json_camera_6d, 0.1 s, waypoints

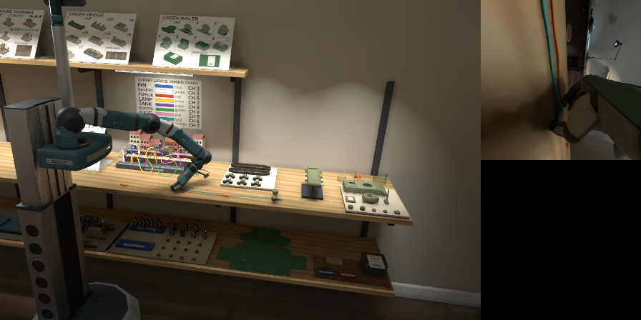R -355 151 1921, -73 56 40, -22 36 -91, 2, tips 18 34 104, 18 59 106, 7 44 70. Base. Camera 822, 4 -94 -35
{"arm": {"position": [-0.355, 0.151, 1.921], "rotation": [0.648, 0.749, 0.134, -0.225, 0.357, -0.907], "gripper": 0.002, "thumb": [0.018, 0.034, 0.104], "index": [0.018, 0.059, 0.106], "middle": [0.007, 0.044, 0.070]}, "base": [0.000, 0.000, 0.000]}

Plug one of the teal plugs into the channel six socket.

{"arm": {"position": [-0.355, 0.152, 1.921], "rotation": [0.641, 0.754, 0.146, -0.221, 0.364, -0.905], "gripper": 0.000, "thumb": [0.018, 0.036, 0.104], "index": [0.019, 0.057, 0.105], "middle": [0.007, 0.044, 0.068]}, "base": [0.000, 0.000, 0.000]}
